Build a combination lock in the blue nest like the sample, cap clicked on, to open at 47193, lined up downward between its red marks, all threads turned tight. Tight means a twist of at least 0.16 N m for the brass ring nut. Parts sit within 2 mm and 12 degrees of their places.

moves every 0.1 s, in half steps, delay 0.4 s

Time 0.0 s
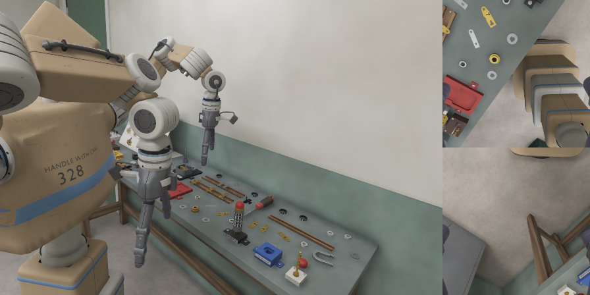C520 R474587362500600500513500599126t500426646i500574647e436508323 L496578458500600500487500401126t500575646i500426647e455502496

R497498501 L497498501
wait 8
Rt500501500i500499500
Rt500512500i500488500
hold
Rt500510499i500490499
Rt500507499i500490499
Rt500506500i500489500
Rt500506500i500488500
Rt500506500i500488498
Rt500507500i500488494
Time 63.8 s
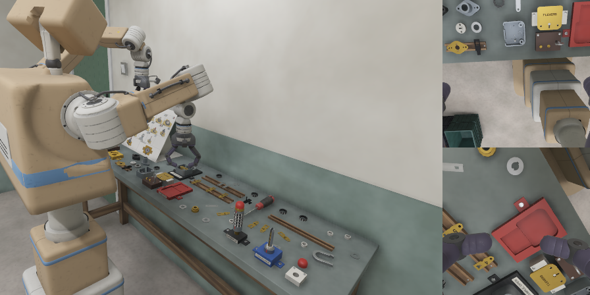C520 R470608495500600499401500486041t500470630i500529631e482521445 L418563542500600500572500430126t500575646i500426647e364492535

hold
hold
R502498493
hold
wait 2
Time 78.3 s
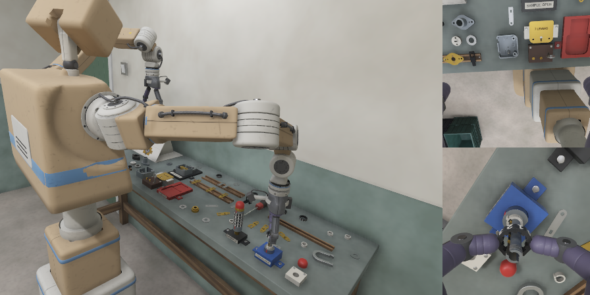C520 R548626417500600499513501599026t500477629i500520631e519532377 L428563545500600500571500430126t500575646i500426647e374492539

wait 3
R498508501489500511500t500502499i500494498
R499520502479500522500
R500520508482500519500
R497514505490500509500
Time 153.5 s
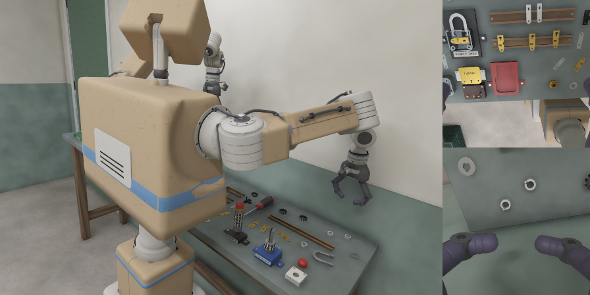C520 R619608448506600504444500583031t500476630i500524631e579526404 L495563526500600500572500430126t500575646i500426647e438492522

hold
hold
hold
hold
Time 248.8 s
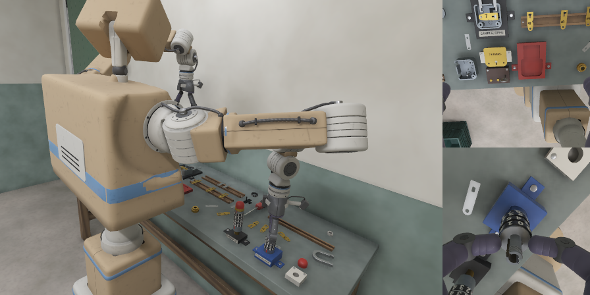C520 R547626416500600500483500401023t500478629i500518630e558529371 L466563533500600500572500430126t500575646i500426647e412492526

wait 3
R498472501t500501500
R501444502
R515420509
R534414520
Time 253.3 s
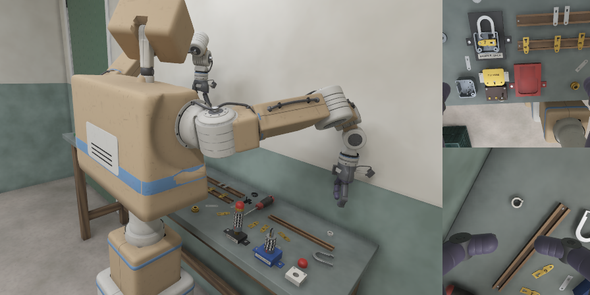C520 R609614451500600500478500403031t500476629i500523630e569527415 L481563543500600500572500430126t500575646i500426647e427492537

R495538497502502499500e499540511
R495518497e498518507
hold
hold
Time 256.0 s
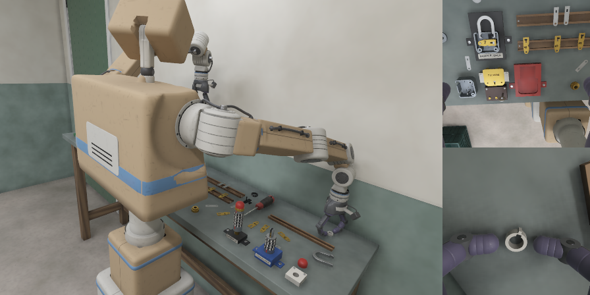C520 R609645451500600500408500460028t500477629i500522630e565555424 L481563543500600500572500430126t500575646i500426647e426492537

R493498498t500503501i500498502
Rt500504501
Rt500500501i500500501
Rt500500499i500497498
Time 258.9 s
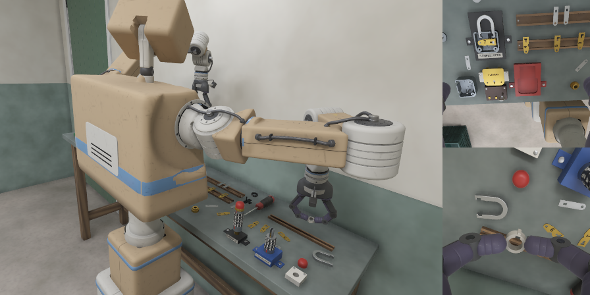C520 R573609414513598513410506542014t500483630i500515629e565533354 L481563543500600500572500430126t500575646i500426647e427492537

hold
R498496499
hold
R498496501
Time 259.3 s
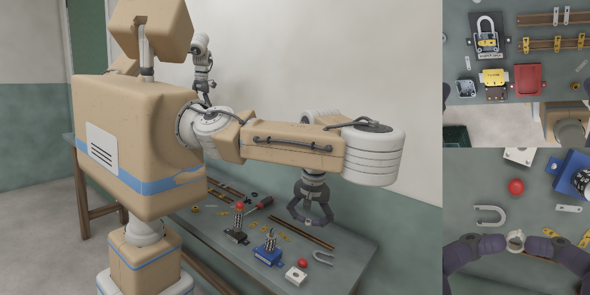C520 R571609412513598512412505546014t500483630i500515629e564534353 L481563543500600500572500430126t500575646i500426647e427492537

R498496501
R498496501
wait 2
B497505500
B490516500
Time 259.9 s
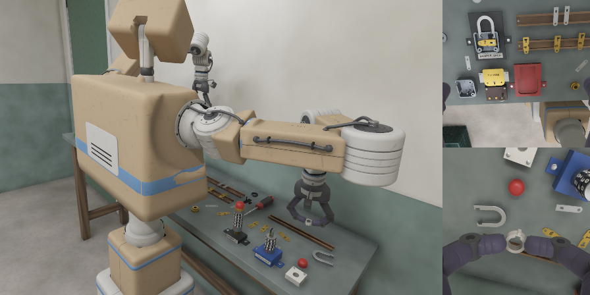C520 R571609412512598512412505546014t500483630i500515629e564534353 L481563543500600500572500430126t500575646i500426647e427492537

B482528500
B476536500
B475537500
B478532500
B485523500
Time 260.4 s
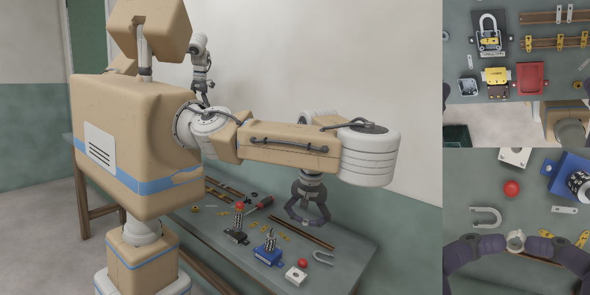C520 R567610413512599512412505546014t500483630i500515629e561534354 L477563544499600500572501430126t500575646i500426647e423492538

R508502498501502502500 B493510500
hold
hold
hold
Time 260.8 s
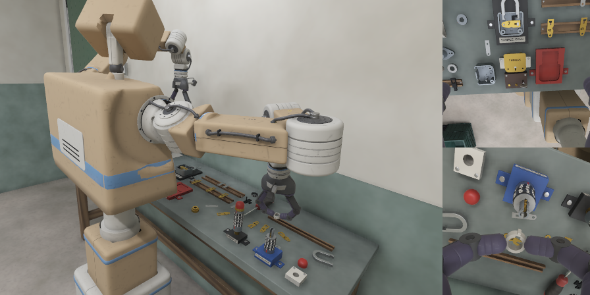C520 R548609417513598512412506546014t500483630i500515629e543534357 L457563547500600500572500430126t500575646i500426647e406492541

hold
hold
hold
hold
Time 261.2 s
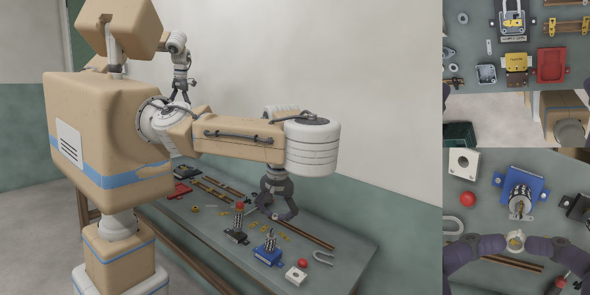C520 R548610417512599512412505547014t500483630i500515629e540534357 L458563547499600500572500430126t500575646i500426647e404492541

hold
hold
hold
R494500500
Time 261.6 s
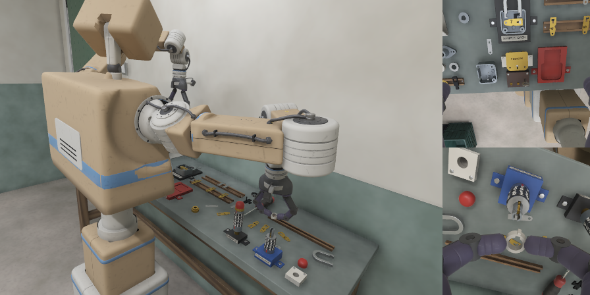C520 R547609417512598512412505547014t500483630i500515629e540534357 L457563547500600500572500430126t500575646i500426647e403492541

R493504498
R495504497
hold
hold
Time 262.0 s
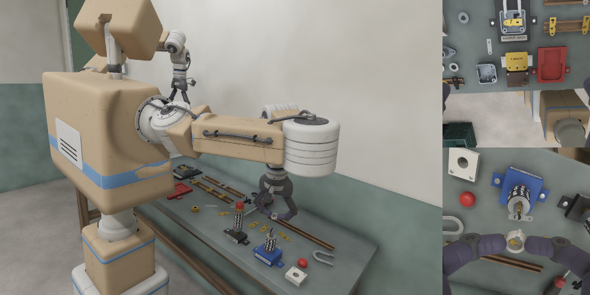C520 R547609417512598512412505547014t500483630i500515629e540534357 L457563547500600500572500430126t500575646i500426647e403492541

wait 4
R496514499497500495500
R496532499494500491500
R496534499496500491500
R498526499496500493500
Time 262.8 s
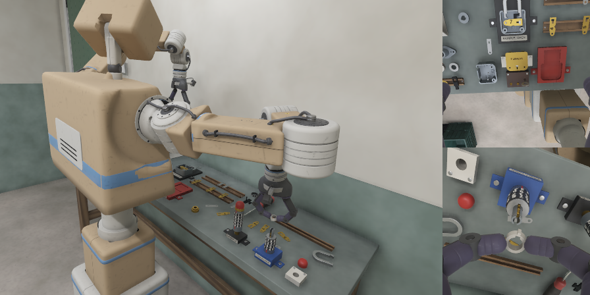C520 R547610417512599512412505547014t500483630i500515629e540535357 L457563547500600500572500430126t500575646i500426647e403492541

R496514499
R498504499
R498500501
hold
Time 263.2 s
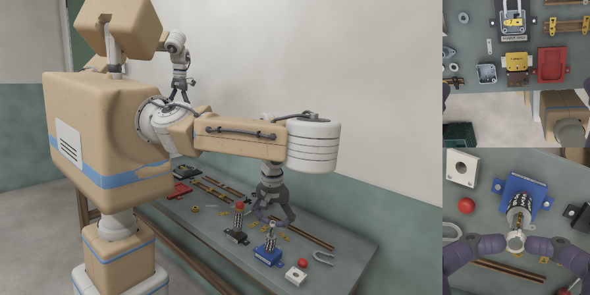C520 R547616416517598509412510547014t500483630i500515629e542535360 L457563547500600500572500430126t500575646i500426647e403492541

hold
R499498502
R499498502497500503500
R498496501493500506500
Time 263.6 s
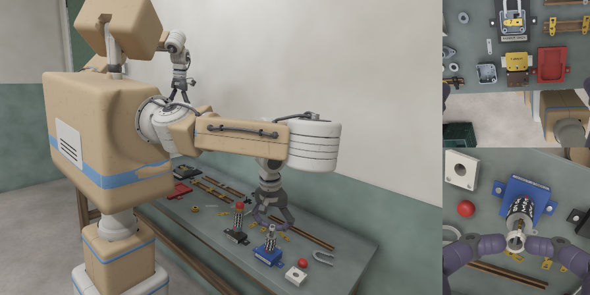C520 R547618416518598508412512547014t500483630i500515629e543535362 L457563547500600500572500430126t500575646i500426647e403492541

R498498501490500509500
R498498501487500512500
R498500501487500512500
R496500501489500511500
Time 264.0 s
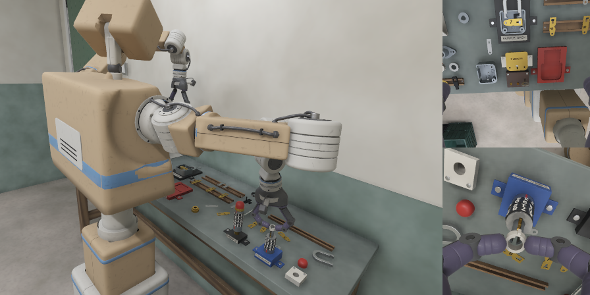C520 R548619417517598507412512546014t500483630i500515629e543535363 L457563547500600500572500430126t500575646i500426647e403492541

hold
R498496499497500503500
R498496499
hold
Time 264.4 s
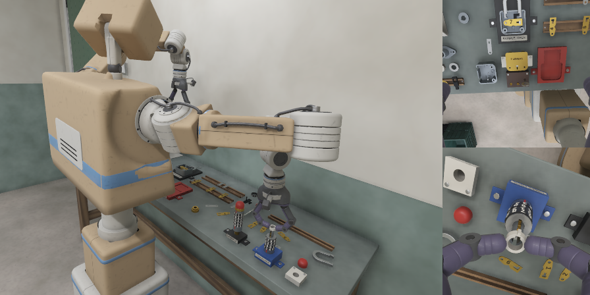C520 R548619417510600499411509546014t500483630i500515629e546532369 L457563547500600500572500430126t500575646i500426647e403492541

R496500501
R498508501
R498518499
R496518499
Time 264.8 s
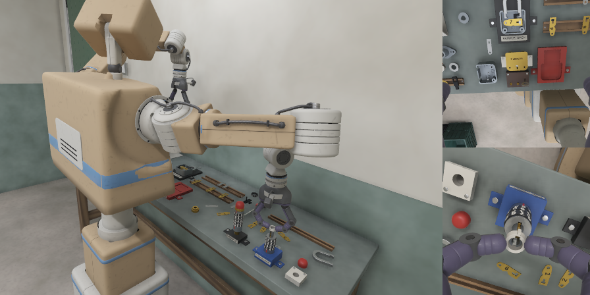C520 R547619416506600495411507545014t500483630i500514629e546532371 L457563547500600500572500430126t500575646i500426647e403492541

R496514499
R498510499
R498508501
hold
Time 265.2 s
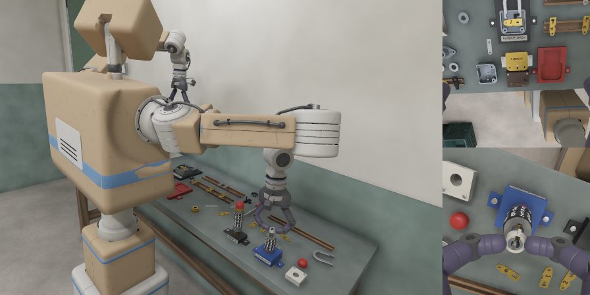C520 R547622416506600495411507545014t500483630i500514629e547533371 L457563547500600500572500430126t500575646i500426647e403492541

hold
hold
Rt500502499i500498499
Rt500500499i500499500
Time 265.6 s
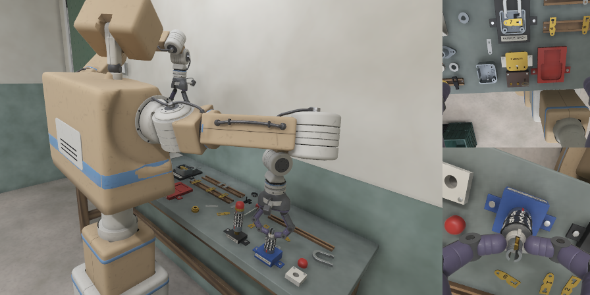C520 R547625416506600495411507545014t500483630i500514629e547534372 L457563547500600500572500430126t500575646i500426647e403492541

Rt500498500i500502500
Rt500496500i500504500
hold
Ri500503500
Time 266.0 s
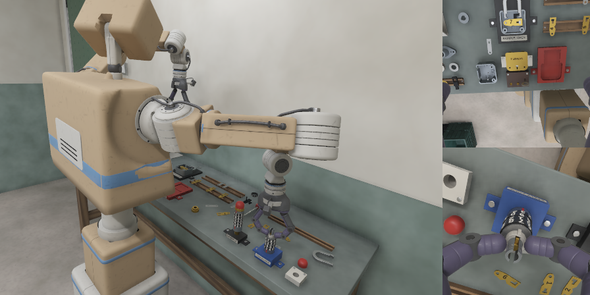C520 R547625416506600495411507545015t500483630i500515629e547534372 L457563547500600500572500430126t500575646i500426647e403492541

Ri500502501
Ri500502501
hold
hold
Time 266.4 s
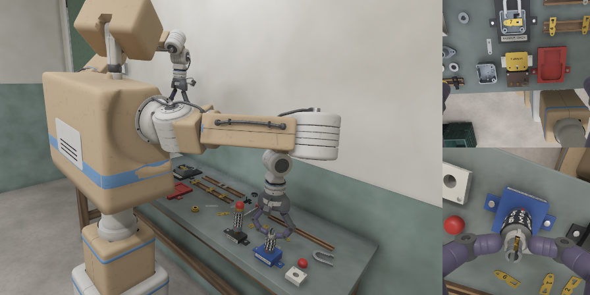C520 R547625416506600495411507545022t500480630i500518629e547534372 L457563547500600500572500430126t500575646i500426647e403492541

Ri500502501
hold
hold
Ri500502501
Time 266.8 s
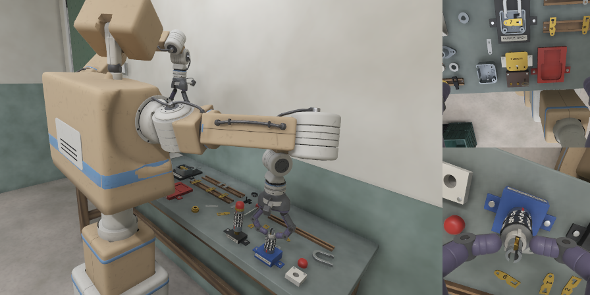C520 R547625416506600495411507545023t500479630i500519630e547534372 L457563547500600500572500430126t500575646i500426647e403492541

Ri500501501
Rt500499500i500501500
R496482499t500491500i500508500
R496458499e497480495
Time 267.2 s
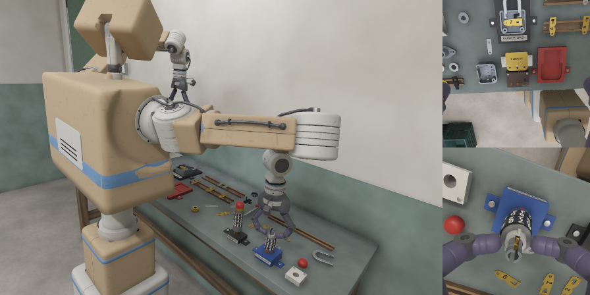C520 R547625416506600495411507545025t500479630i500520630e547534372 L457563547500600500572500430126t500575646i500426647e403492541

R497434513502504499500t500494501e496462507
R497414534502508499500t500498500e497438528
R496428569501516502500e504428569
R495458607501526502500e509440611
R496486632502532501500e508464632
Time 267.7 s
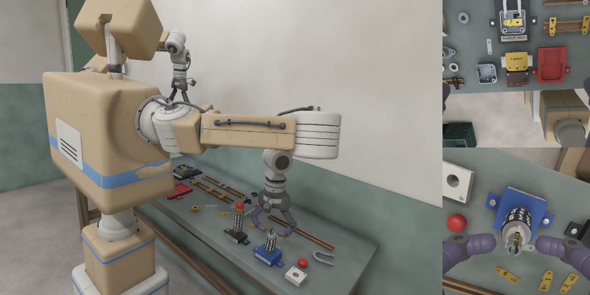C520 R547621416506600496411507545037t500472630i500526631e547532371 L457563547500600500572500430126t500575646i500426647e403492541

R496496640505534503500e500484632
R494498640505534503500e489496631
R493500638504534501500
R494500640506534500500
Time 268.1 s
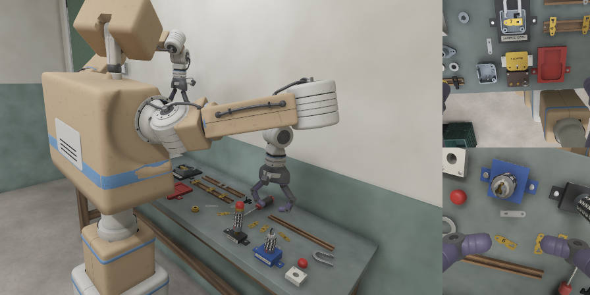C520 R547608430505600496417507556042t500470630i500529631e547519384 L457563547500600500572500430126t500575646i500426647e403492541

R495498638507532502500
R495498630504530501500
R496500619504528501500
R498500596504524501500
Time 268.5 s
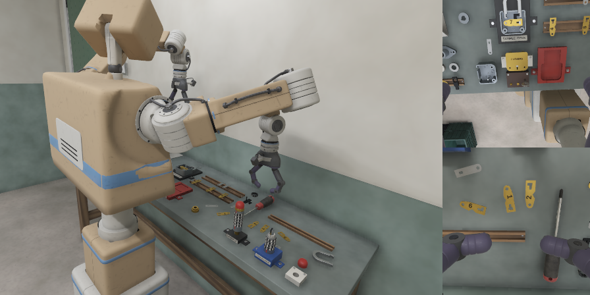C520 R547608460503600496434504575042t500470630i500529631e545517413 L457563547500600500572500430126t500575646i500426647e403492541

R500498562504516499500
R500498533504510499500
R499498511502504499500
hold
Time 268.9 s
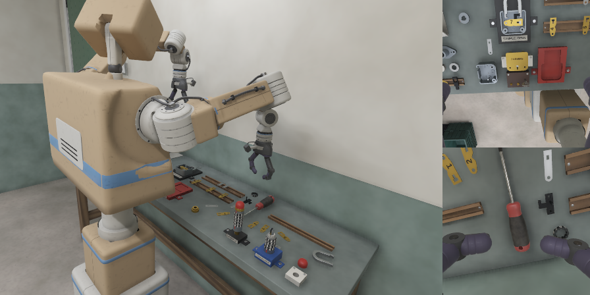C520 R546608489500600498452502588042t500470630i500529631e534522439 L457563548500600500572500430126t500575646i500426647e403492541

hold
hold
hold
hold
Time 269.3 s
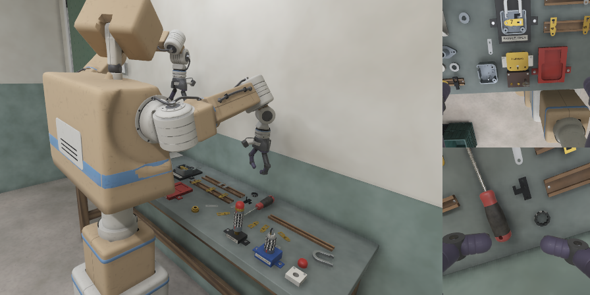C520 R546608498500600500460500592042t500470630i500529631e526525448 L457563548500600500572500430126t500575646i500426647e403492541

R498498492
hold
R498498492
hold
hold
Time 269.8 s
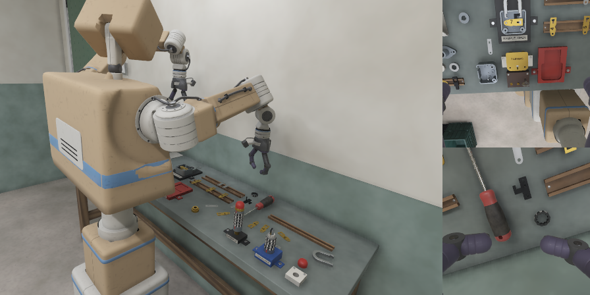C520 R546608498500600500460500592042t500470630i500529631e526525448 L457563548500600500572500430126t500575646i500426647e403492541

hold
B506504500
B515510500
B523516500
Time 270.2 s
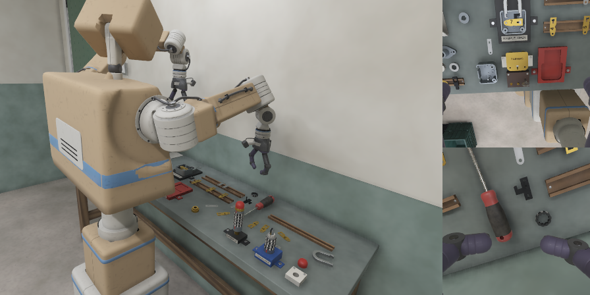C520 R546608498500600500460500592042t500470630i500529631e527525448 L457563548500600500572500430126t500575646i500426647e403492541

B527519500
B525518500
B519514500
B510507500
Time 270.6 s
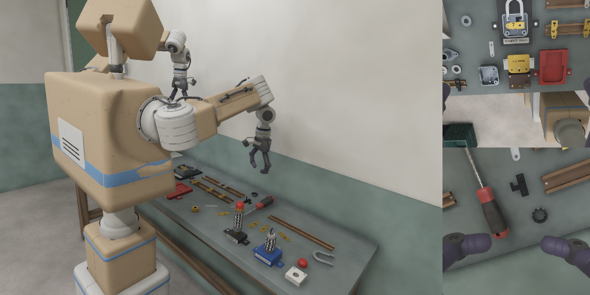C520 R547608502500600500460500592042t500470630i500529631e527525451 L458562551500600500572500430126t500575646i500426647e404492544

hold
hold
hold
hold
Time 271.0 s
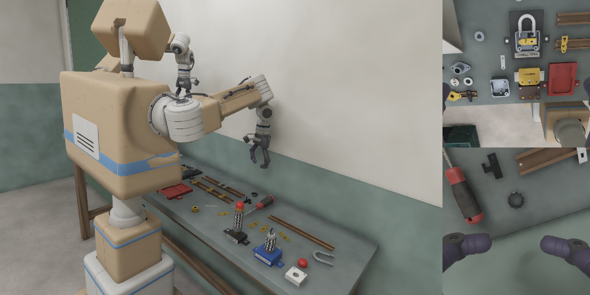C520 R548609515500600499460501592042t500470630i500529631e529525463 L459563565500600499572500430126t500575646i500426647e405492557

hold
hold
hold
hold
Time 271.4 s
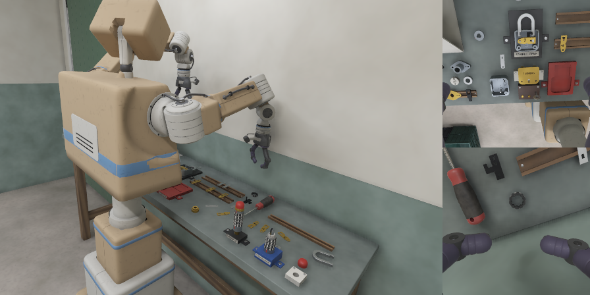C520 R548608514500600500460500592042t500470630i500529631e530525464 L459562563500600500572500430126t500575646i500426647e405492557

hold
hold
R497516497
R497536497
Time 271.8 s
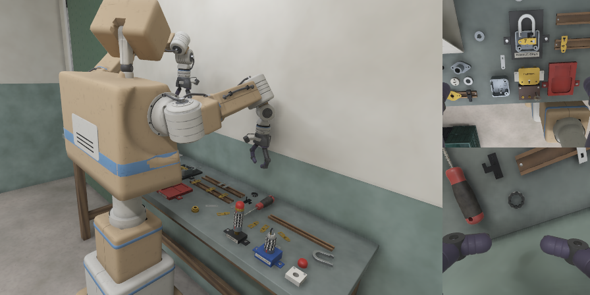C520 R548608514500600500460500592042t500470630i500529631e529525464 L459563564500600500572500430126t500575646i500426647e405492557

R497556497
R497570497
R497574497
R497572497
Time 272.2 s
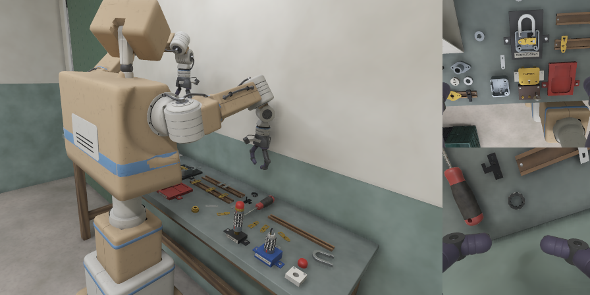C520 R548611514500600500460500592042t500470630i500529631e530526464 L459563564500600500572500430126t500575646i500426647e405492557

R497556497
R497538497
R497518497
hold
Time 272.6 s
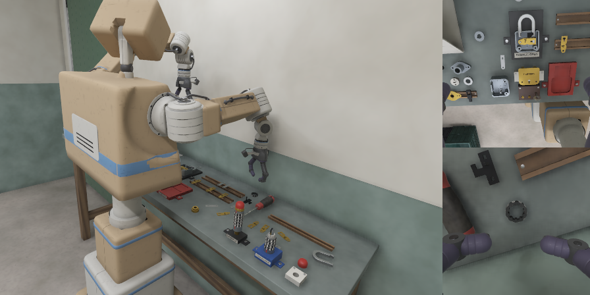C520 R548626514500600499460500592042t500470630i500529631e530535466 L460563564500600500572500430126t500575646i500426647e405492557

hold
hold
hold
hold
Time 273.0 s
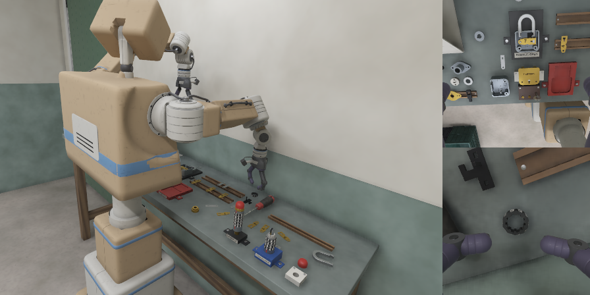C520 R548634514500600500460500592042t500470630i500529631e529542467 L459563564500600500572500430126t500575646i500426647e405492557

R498516494
R498536494
R497544495
R499540496
R497528497
R497518495
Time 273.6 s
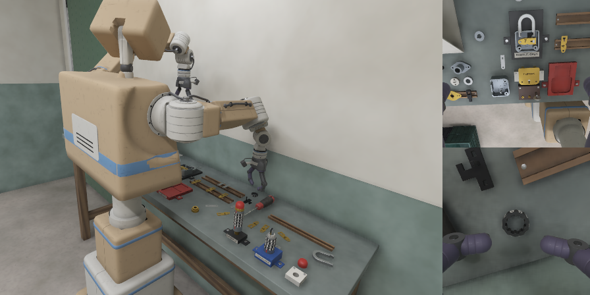C520 R548636514500600500460500592042t500470630i500529631e528543467 L459563564500600500572500430126t500575646i500426647e405492557

hold
hold
hold
Rt500507500i500490500
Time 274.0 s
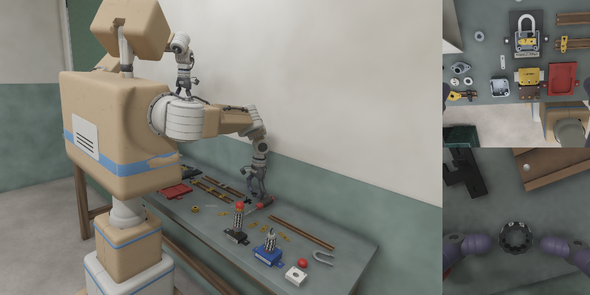C520 R548644514500600500460500592042t500470630i500529631e525550469 L459563564500600500572500430126t500575646i500426647e405492557

hold
Ri500495500
Ri500497500
Rt500498500
Rt500500499i500495498
